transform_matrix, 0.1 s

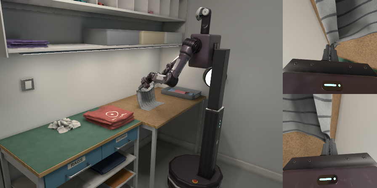R 596 -112 999, 73 0 -69, 68 17 72, 2. L 597 151 1000, 73 0 -69, -62 43 -66, 2. Base. Camera -599 1765 1517, 57 -78 -28, -80 -60 3
right matrix: -0.121 0.675 0.728 0.596 0.985 0.174 0.002 -0.112 -0.126 0.717 -0.686 0.999; gripper: 0.002
left matrix: -0.294 -0.619 0.728 0.597 -0.905 0.426 -0.003 0.151 -0.309 -0.660 -0.685 1.000; gripper: 0.002
base: 0.000 0.000 0.000

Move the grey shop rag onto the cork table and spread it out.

right matrix: -0.124 0.694 0.709 0.612 0.985 0.175 0.001 -0.112 -0.123 0.698 -0.705 0.981; gripper: 0.000
left matrix: -0.298 -0.639 0.709 0.613 -0.906 0.423 0.001 0.151 -0.301 -0.643 -0.705 0.982
